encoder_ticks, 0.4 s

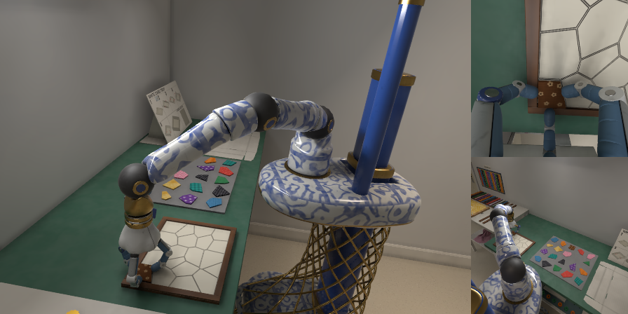R joints -45 70 -25 53 28 62 -119, 568 356 14, -2 1 -100, -77 64 2, 39, tips 0 -28 133, 25 14 133, -23 13 133. Torso joints 549. Base. Camera 458 964 594, -13 -91 -40, -99 11 9
1532,2847,1763,2654,2370,2752,698,39,0,-28,133,25,14,133,-23,13,133,549,0,0,2048

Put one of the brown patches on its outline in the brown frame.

1527,2814,1753,2683,2364,2763,725,48,0,-33,133,29,16,133,-28,16,133,549,0,0,2048
